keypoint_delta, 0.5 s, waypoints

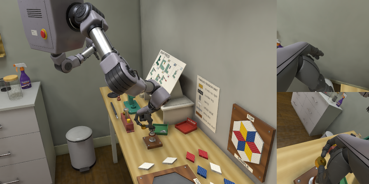R 0 665 1074, 0 100 -1, -75 0 66, 12, tips 16 27 109, 22 62 110, 5 45 63, -12 43 56, -28 41 51. L -385 479 1853, 20 92 33, 78 5 -62, 96, tips 15 12 123, 26 -105 124, 5 -106 125, -16 -106 122, -40 -102 103. Camera 779, -2 40 92, 100 4 0

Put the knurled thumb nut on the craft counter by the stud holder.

R479522490477501504523500501t502511496i499487493m500500501r500500500l500500500 L500500500500499501500499501
